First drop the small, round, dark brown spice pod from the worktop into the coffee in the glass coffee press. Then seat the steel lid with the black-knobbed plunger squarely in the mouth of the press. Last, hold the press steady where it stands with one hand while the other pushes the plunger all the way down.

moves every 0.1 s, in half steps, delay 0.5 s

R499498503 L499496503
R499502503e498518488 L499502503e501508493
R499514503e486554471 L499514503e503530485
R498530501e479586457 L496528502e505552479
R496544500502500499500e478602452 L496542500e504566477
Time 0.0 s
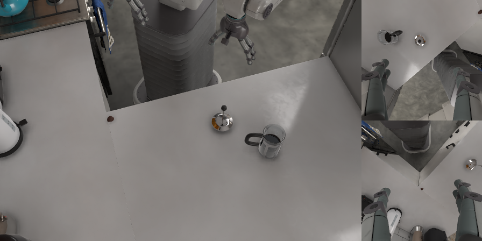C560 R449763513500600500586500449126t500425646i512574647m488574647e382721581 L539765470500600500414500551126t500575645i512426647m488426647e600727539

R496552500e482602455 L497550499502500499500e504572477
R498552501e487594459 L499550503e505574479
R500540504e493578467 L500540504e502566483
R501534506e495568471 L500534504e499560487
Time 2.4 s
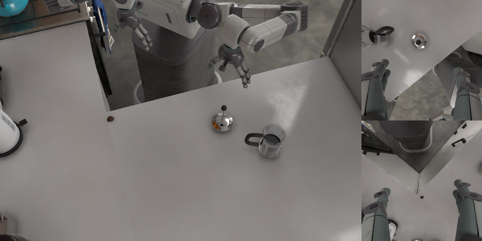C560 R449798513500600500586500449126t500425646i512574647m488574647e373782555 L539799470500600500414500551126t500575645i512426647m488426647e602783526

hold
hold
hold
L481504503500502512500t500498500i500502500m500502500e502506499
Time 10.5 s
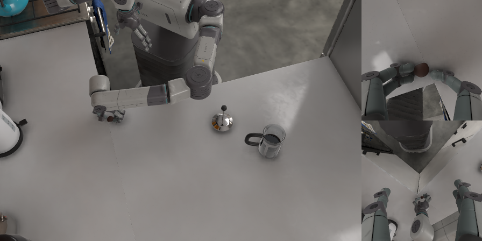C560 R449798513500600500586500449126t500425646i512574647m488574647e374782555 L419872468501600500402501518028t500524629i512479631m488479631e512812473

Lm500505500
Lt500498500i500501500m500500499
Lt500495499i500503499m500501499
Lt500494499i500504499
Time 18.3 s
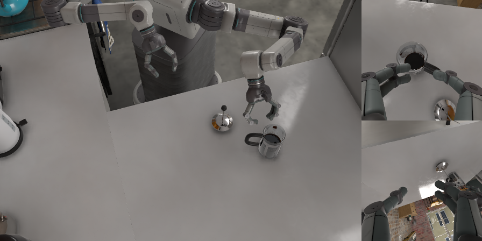C560 R481821492538574445593472526055t500461645i512533646m488533646e369797553 L570829440522579443406500465039t500529630i512472631m488473631e611819541

R539530476473474492500 L440506549500506500500
R539528476473476492500 L451506540500504500500
R538530474473476492500 L457508533
R539530472471474493500 L464508522501502502500
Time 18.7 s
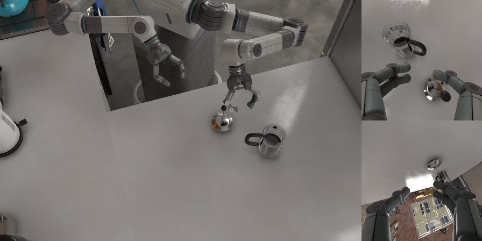C560 R489827486552561440584475547048t500467645i512532646m488532646e369808552 L552830453518580442404500471039t500529630i512472631m488473631e611820540

R539530472471474493500 L472506515
R538528474473474492500 L485502510
R536526478476476493500
R528520480478480494500
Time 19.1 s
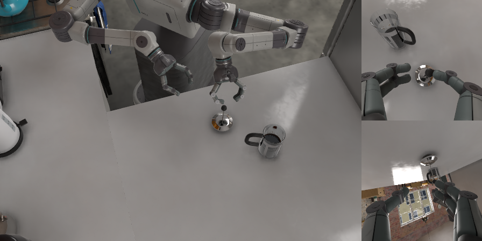C560 R498833480566546441573482566052t500465646i512534647m488534647e371818551 L541831462516580441403500474039t500529630i512472631m488473631e610818536

R522516486482486496500
R511508492489492497500
hold
hold
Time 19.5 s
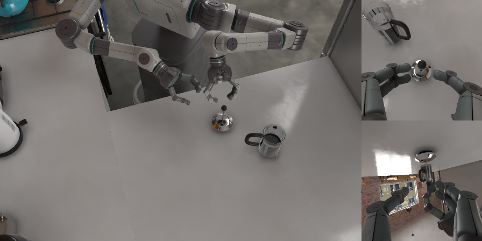C560 R507839474578532446558493581052t500465646i512534647m488535647e376828550 L536833464515580442403499475039t500529630i512472631m488473631e609817532

hold
hold
hold
R500494504
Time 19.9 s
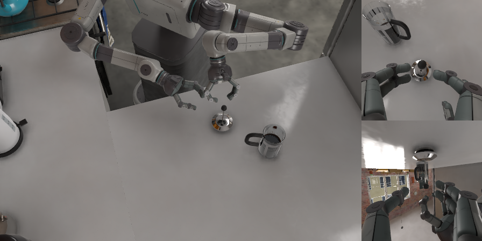C560 R511842471584524451551500586052t500465646i512534647m488535647e379833549 L536833464515580442403499475039t500529630i512472631m488473631e609817532

hold
hold
hold
L501504497t500498500i500501500m500501500
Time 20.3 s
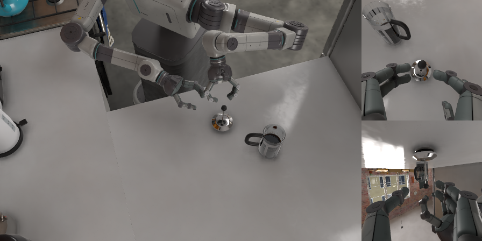C560 R511842471584524451551500586052t500465646i512534647m488535647e379833549 L536833464514580442403499475039t500529630i512472631m488473631e609817532

L504514491t500495498i500503499m500503499
L504520486t500497500i500503500m500502500
L505520484t500497499i500503499m500502499
L504516486t500494498i500505498m500505498
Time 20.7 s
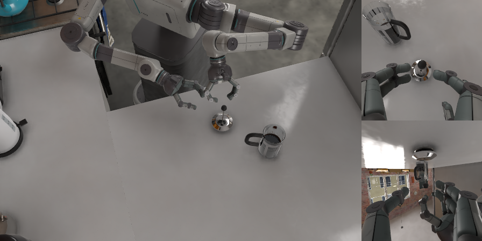C560 R511842471584524451551500586052t500465646i512534647m488535647e379832549 L536833464515580442403499475039t500529630i512472631m488473631e609817532

L503514489t500501500i500501500m500501500e499508498
L502512495t500498499i500504499m500504499e499508498
L500508496t500503501i500498501m500499501e499500498
L501500497t500501501m500499501e498494496
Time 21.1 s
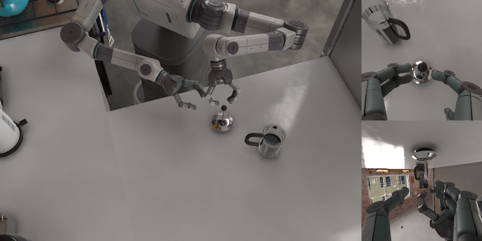C560 R511842471584524451551500586052t500465646i512534647m488535647e379832549 L537837462515580442403499475034t500526629i512475631m488474630e609817534

Li500498501
hold
L500496504
Lt500496500i500503500m500503500
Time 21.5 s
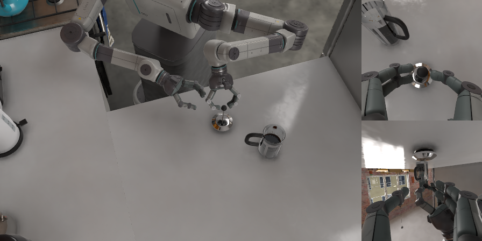C560 R511842471584524451551500586052t500465646i512534647m488535647e379832549 L537840459514580442403499475028t500524628i512478630m488478629e610817534

Lt500494500i500505500m500505500
hold
Li500505500m500505500
Lt500498500i500505500m500505500
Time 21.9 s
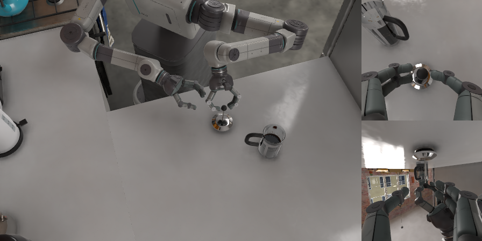C560 R511842471584524451551500586052t500465646i512534647m488535647e379833549 L537840458515580442403499475031t500525629i512476630m488476630e609817534

Lt500498500i500505500m500505500
Lt500497500i500505500m500505500
Lt500497500i500505500m500505500
Lt500502500i500505500m500501500
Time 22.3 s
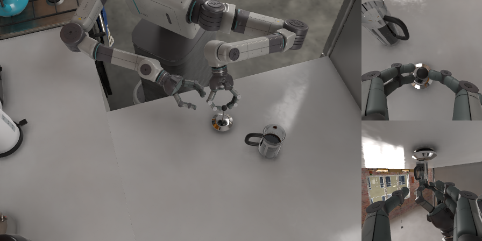C560 R511842471584524451551500586052t500465646i512534647m488535647e379833549 L537840459514580442403499475022t500520629i512480630m488481630e610817535

Lt500499498i500501499m500501499
Lt500495497i500503498m500503498
Lt500490495i500504497m500506497
Li500505497m500506497
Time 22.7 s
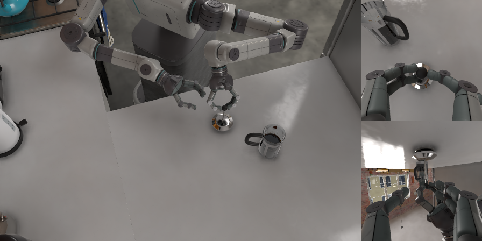C560 R511842471584524451551500586052t500465646i512534647m488535647e379833549 L537840459515580442403499475015t500518630i512486631m488486631e610817535

Lt500491496i500507496m500507497
Li500508496
hold
hold
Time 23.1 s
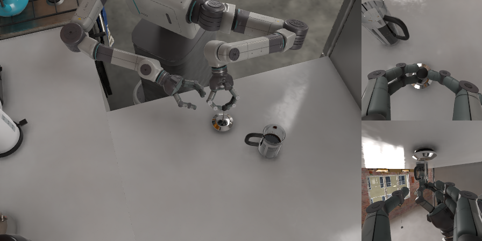C560 R511842471584524451551500586052t500465646i512534647m488535647e379833549 L537841459514580442403499475013t500517629i512487630m488487630e610817535

L503486501
L507476496
L512462493
L518452492
